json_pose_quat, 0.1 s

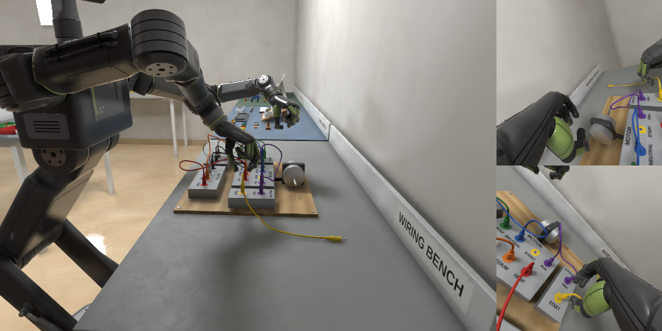R 468 7 115, 7 -10 -99, 99 8 6, 24, tips 15 27 125, 24 66 125, 6 66 125, -10 40 66, -21 39 59. L 600 243 173, 7 -41 -91, -67 66 -35, 11, tips 17 -29 106, 17 -66 108, 6 -43 74, -10 -40 66, -21 -39 59. Base. Camera 540 -813 407, -6 94 -33, 100 7 0
{"right": {"position": [0.468, 0.007, 0.115], "rotation": [0.059, 0.678, 0.733, -0.011], "gripper": 0.024, "thumb": [0.015, 0.027, 0.125], "index": [0.024, 0.066, 0.125], "middle": [0.006, 0.066, 0.125], "ring": [-0.010, 0.040, 0.066], "little": [-0.021, 0.039, 0.059]}, "left": {"position": [0.600, 0.243, 0.173], "rotation": [0.042, 0.359, -0.909, 0.207], "gripper": 0.011, "thumb": [0.017, -0.029, 0.106], "index": [0.017, -0.066, 0.108], "middle": [0.006, -0.043, 0.074], "ring": [-0.010, -0.040, 0.066], "little": [-0.021, -0.039, 0.059]}, "base": [0.000, 0.000, 0.000]}

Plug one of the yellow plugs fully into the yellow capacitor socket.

{"right": {"position": [0.467, 0.006, 0.098], "thumb": [0.015, 0.028, 0.124], "ring": [-0.010, 0.040, 0.067], "little": [-0.022, 0.039, 0.059]}, "left": {"position": [0.615, 0.254, 0.169], "rotation": [-0.019, 0.315, -0.922, 0.224], "index": [0.017, -0.065, 0.108], "middle": [0.006, -0.044, 0.074], "little": [-0.022, -0.039, 0.060]}}
